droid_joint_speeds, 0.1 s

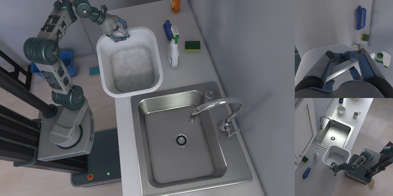R joints -64 -2 6 92 52 51 64, 462 438 1122, 57 6 -82, 57 -74 34, 3, tips 0 -5 155, 13 0 156, 0 17 156, -16 0 156. Torso joints 569. Camera 535 -327 1845, -2 45 -90, 98 -15 -9

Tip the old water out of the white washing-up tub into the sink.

[0.48, -0.05, -0.89, 0.51, -0.87, 0.07, 0.39, 1.00, 0.000, 0.000, 0.000, 0.000, 0.000, 0.000, 0.000, 0.000, 0.000, 0.000, 0.000, 0.000, 0.000]
